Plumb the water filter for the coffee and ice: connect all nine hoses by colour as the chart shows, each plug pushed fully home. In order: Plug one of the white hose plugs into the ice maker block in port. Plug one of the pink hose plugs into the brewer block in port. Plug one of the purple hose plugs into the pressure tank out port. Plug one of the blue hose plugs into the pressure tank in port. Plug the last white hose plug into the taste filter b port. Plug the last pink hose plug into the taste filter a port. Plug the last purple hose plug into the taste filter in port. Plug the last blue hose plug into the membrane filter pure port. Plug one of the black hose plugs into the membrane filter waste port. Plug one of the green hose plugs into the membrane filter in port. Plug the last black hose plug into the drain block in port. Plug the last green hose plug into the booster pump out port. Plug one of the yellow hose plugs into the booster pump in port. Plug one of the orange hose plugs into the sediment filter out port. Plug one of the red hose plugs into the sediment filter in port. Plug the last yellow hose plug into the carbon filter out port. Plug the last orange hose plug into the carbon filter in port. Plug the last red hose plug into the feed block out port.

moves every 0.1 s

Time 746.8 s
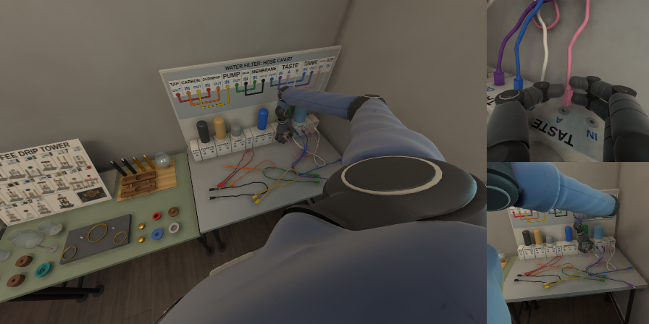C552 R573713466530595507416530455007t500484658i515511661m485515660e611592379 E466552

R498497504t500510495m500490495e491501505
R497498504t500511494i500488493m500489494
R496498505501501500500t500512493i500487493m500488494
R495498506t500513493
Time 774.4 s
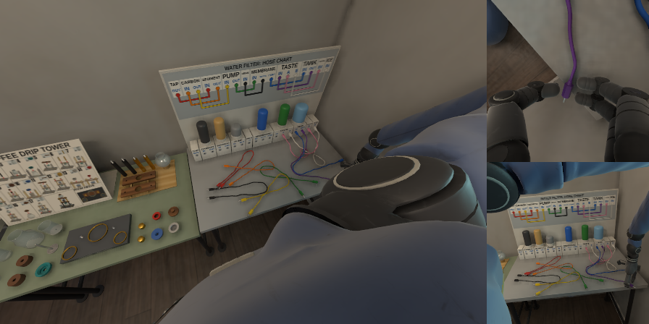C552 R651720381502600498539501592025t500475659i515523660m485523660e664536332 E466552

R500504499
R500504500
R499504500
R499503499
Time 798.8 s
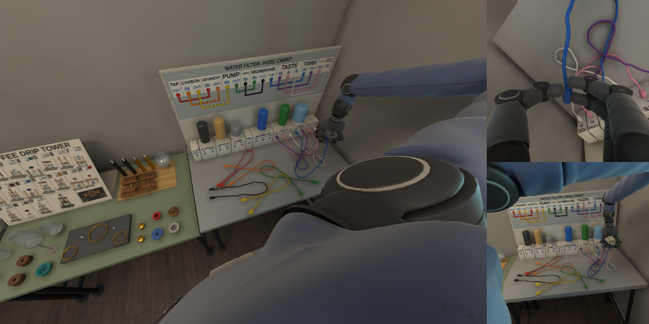C552 R620680429511599509408506539005t500483658i515507661m485515661e660540339 E466552

R440500508499487497500
R441503507499487496500t500508496i500491495m500491496
R440508506498486494500t500509496
R443514506498487492500m500490495
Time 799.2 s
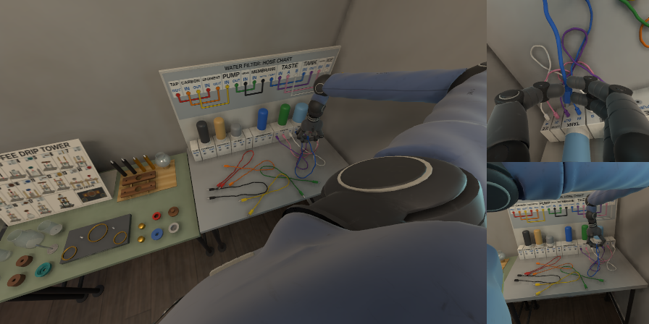C552 R591683433516598510402514516005t500484658i515507661m485515661e652554352 E466552

R444520506498487492500t500510495i500490494e460546540
R446523506498487493500e459539537
R445524506499487494500t500511494m500489494
R447525506500487495500i500489493m500488494
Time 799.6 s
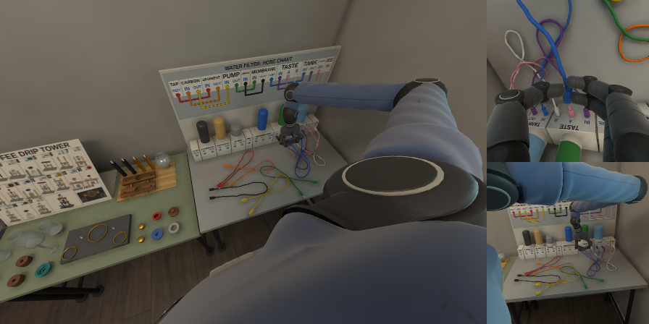C552 R568694436523597512403524495004t500484658i515507661m485515661e635572367 E466552

R449526510500488496500t500512494
R455527517500489497500
R466529526501492497500t500513493i500489493m500487493e458519524
R478527534502496497500i500488493e459505525
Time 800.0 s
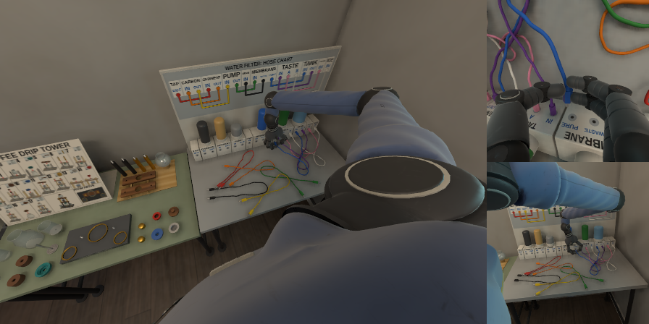C552 R550707446526595515406529482004t500484658i515506661m485516661e616585379 E466552

R487519531e470503517
R493512521501499500500t500514492i500487491m500485492
R498505509
Rt500513493i500488492m500486493
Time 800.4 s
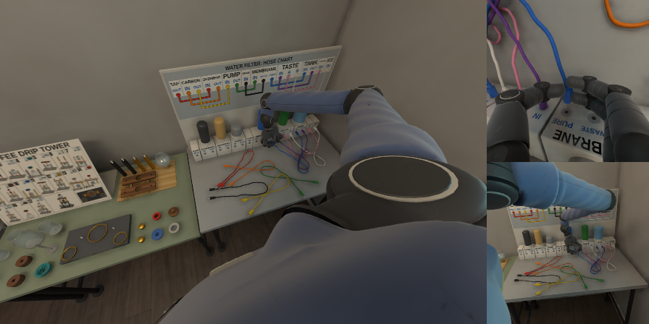C552 R548712454527595516407530480004t500484658i515506661m485516661e607586384 E466552

Rt500512494i500489493m500487494
R500498499t500510495i500490494m500489494
Rm500488494
hold
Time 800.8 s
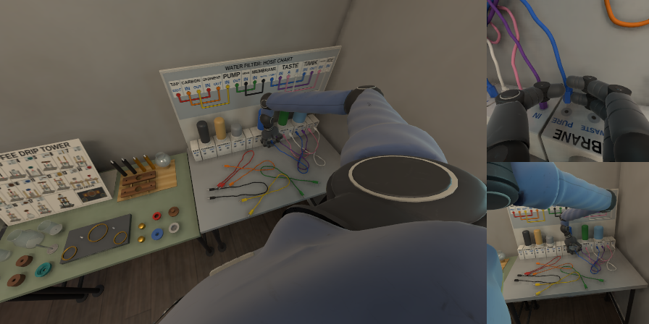C552 R547712454527595516407530481004t500484658i515506662m485515662e607586384 E466552

hold
R501498499502499500500
R501497500504496500500
R501496500505494501500
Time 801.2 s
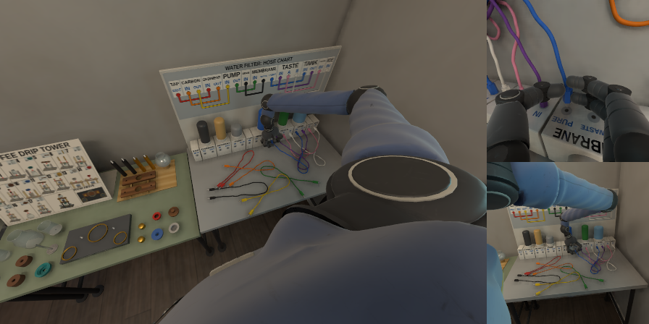C552 R548712455526594520407530479004t500484658i515506662m485515662e609586383 E466552

R502496500505494501500
R501497501504496501500
R499498503
R498498504
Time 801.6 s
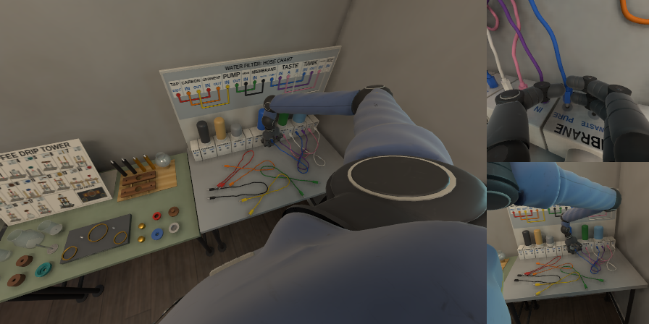C552 R548711456524594526408530475004t500484658i515506662m485515662e612585381 E466552

R498498504501500500500
R498498503
R498498504t500512494i500489493
R497497505500501500500t500513493i500488492m500487493
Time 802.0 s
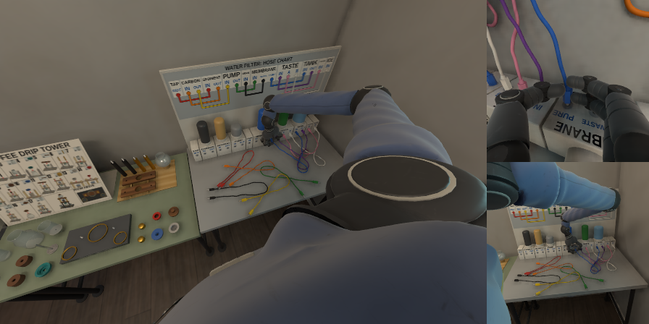C552 R547711458524593527408531475004t500484658i515506662m485516662e611585382 E466552

R496497506t500514492i500487491m500486492
R497498506499501500500t500515492i500486491m500485492
R496497506
R496497508500502500500m500485492
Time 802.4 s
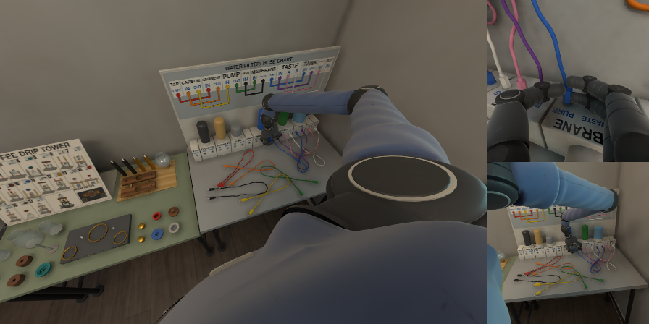C552 R546711460524594525408530475004t500484658i515506662m485515662e609586383 E466552

R496497509
hold
R497498505
hold
hold
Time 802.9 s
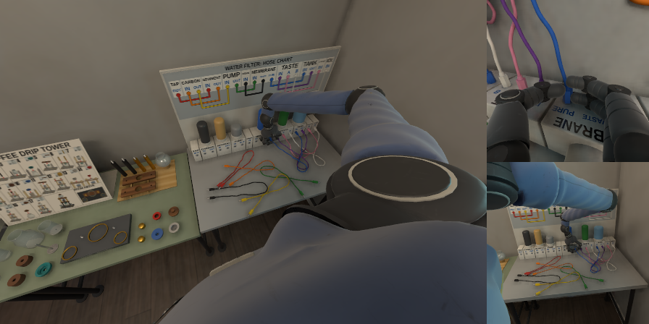C552 R546711461525594525408531476004t500485658i515506662m485516662e608586384 E466552

R499498501t500513492i500489492m500486492
R501498498t500505496i500499495m500494495
R501498497t500495501i500512499m500504498
Rt500491502i500512499m500508499
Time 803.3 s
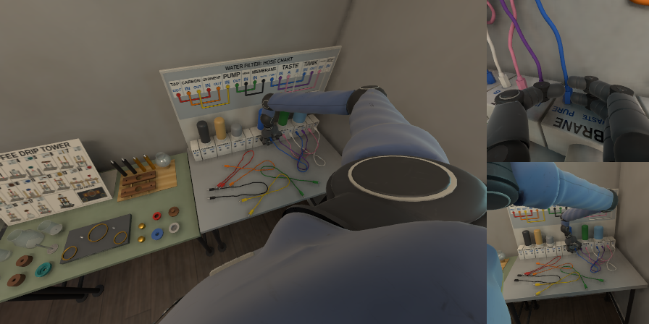C552 R547711460525594525408530477007t500483658i515510661m485516660e609586383 E466552

R500497497t500490502i500515498m500509499
Rt500493500i500510499m500506500
Rt500498499i500505500m500502500
R500496497
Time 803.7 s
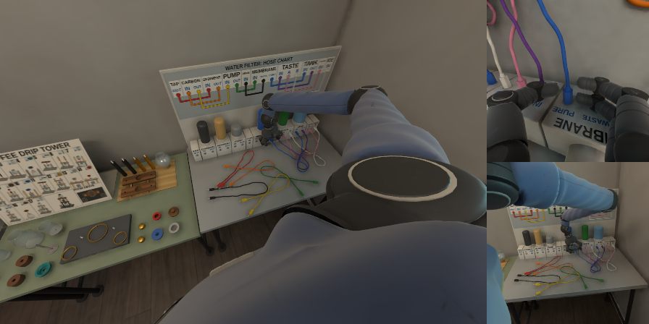C552 R547711460525594525408530477027t500474659i515523659m485524660e609586383 E466552

R499486489
R499476479500499500500
R502473464500497500500
R504476451499494500500
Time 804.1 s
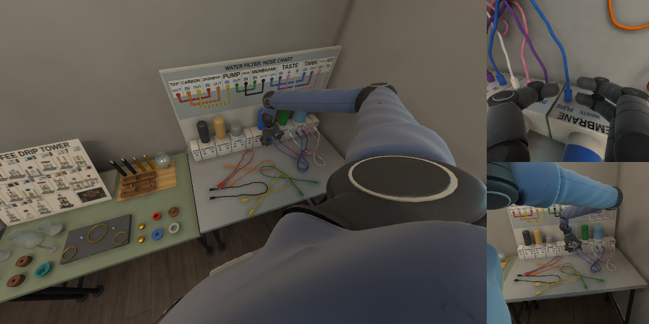C552 R547703451524594526408530475026t500475659i515523660m485524660e616581380 E466552

R489484448498489500500
R470493451497485500500e505498498
R459499455496483500500e494503504
R454500458496482500500e488506507
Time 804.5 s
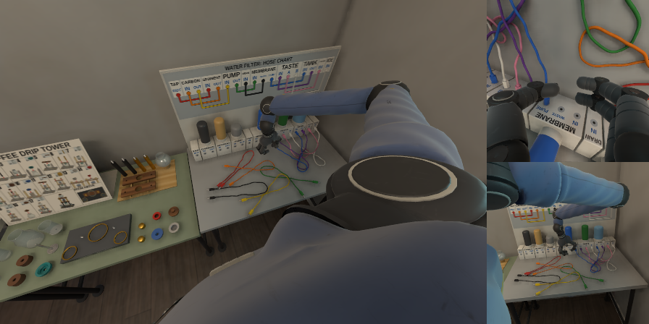C552 R536699430517594528415529455026t500475659i515523660m485524660e619580378 E466552

R454500459497482500500
R454500458497482500500
R455499458497482500500
R454499459497482500500
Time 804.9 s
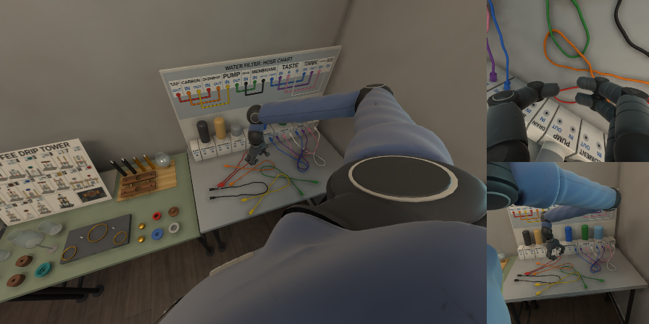C552 R516699411510595528432527432026t500475659i515523660m485524660e611585382 E466552

R454500459497483500500
R454500459497483499500e469513512
R454500459497482499500e466512512
R454499459497482499500
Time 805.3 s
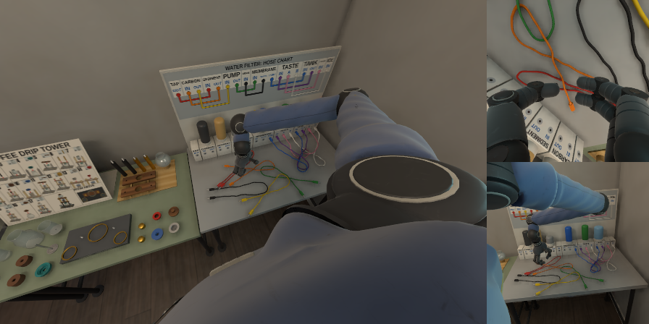C552 R496700394503597526453524415026t500475659i515523660m485524660e596591388 E466552

R455500458497482499500
R455500459497483499500e457508512
R454500458497483498500e450502515
R453499459498482498500e446499514
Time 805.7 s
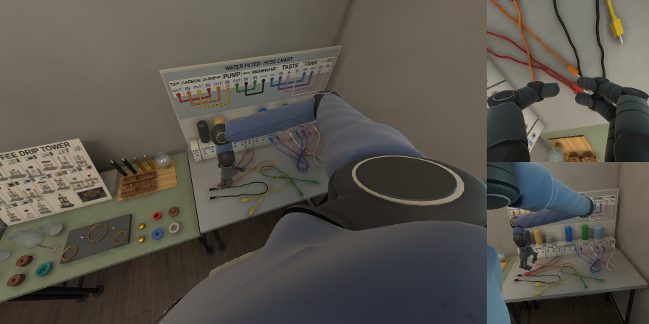C552 R478700378498597523475522406026t500475659i515523660m485524660e575596394 E466552

R455500460498482498500e448499511
R457502461498483499500e445490511
R467518469498484499500e452483510
R479534480498485498500e464484507
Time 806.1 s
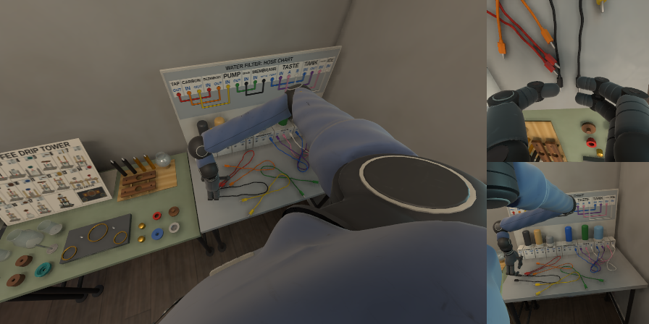C552 R458704360495598520505520402026t500475659i515523660m485524660e550591399 E466552

R491535491498490499500e485496501
R498527498498495500500
R501515500
hold
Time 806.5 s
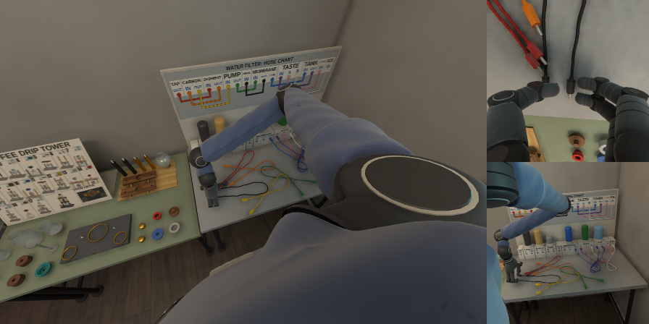C552 R456717357495598517515517403026t500475659i515523660m485524660e545592399 E466552

hold
hold
hold
R500501498
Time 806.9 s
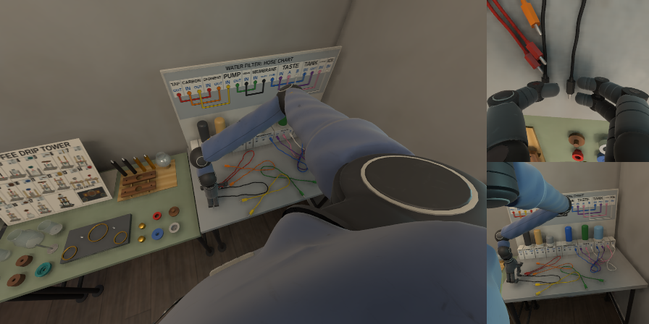C552 R455717357495598517515517403026t500475659i515523660m485524660e545593399 E466552

R501503497
R501504497
R500504497
R499504497
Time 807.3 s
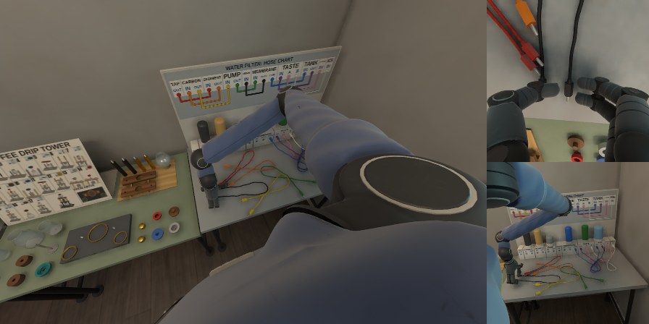C552 R456719357495598517515517403026t500475659i515523660m485524660e545594398 E466552

R500504498
R500504499
R500504499
R500504499
